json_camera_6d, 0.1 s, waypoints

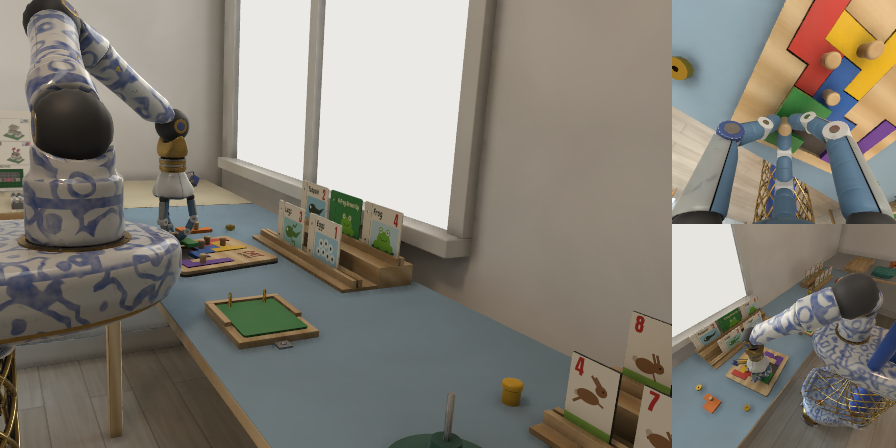R -375 26 1422, -4 98 22, 66 19 -72, 8, tips 0 -12 145, 12 7 146, -9 6 145. Base. Camera 1127, 6 -98 -21
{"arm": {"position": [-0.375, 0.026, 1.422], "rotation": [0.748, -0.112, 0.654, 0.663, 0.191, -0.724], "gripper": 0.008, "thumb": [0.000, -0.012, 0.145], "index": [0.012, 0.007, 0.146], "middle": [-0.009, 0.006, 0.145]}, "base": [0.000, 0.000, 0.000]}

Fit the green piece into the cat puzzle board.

{"arm": {"position": [-0.375, 0.033, 1.419], "rotation": [0.747, -0.111, 0.655, 0.663, 0.193, -0.723], "gripper": 0.000, "thumb": [0.000, -0.002, 0.140], "index": [-0.003, -0.001, 0.136], "middle": [0.006, -0.002, 0.137]}, "base": [0.000, 0.000, 0.000]}
